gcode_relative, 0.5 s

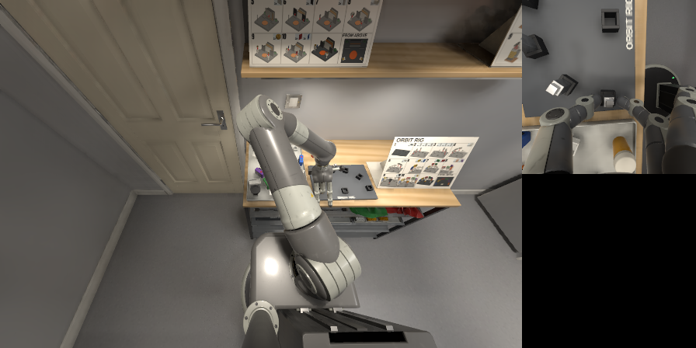R 477 -178 57, -9 -23 -97, -99 9 7, 25, tips 0 -25 176, 30 117 164, 0 23 178, -30 117 163. Base. Camera 10 156 896, 55 -1 -84, -1 -100 0

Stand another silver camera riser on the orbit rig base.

G91 G1 X0.0 Y0.0 Z35.0 A0.0 B0.0 C0.0 S26.1
M100 (index) 0.0 1.2 -0.8
M100 (ring) 0.0 3.2 -2.6
